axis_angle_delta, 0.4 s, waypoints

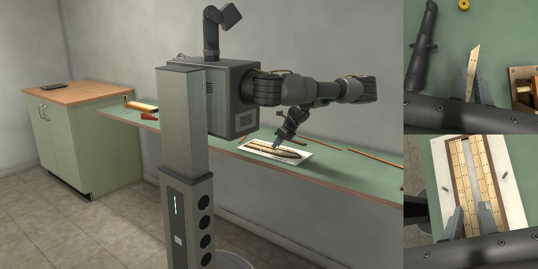R 404 -69 53, -4 52 -86, 100 6 0, 28. L 528 469 40, -11 -51 -86, -98 21 0, 14. Base. Camera -844 -924 651, 63 70 -34, 74 -68 -4

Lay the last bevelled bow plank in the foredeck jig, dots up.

right position: 4.7 -6.6 3.4; rotation: -0.05 -0.11 -0.99 3.0
left position: -1.2 -6.4 5.2; rotation: 0.10 0.27 0.96 1.9; gripper: 1.0
base: 0.0 0.0 0.0
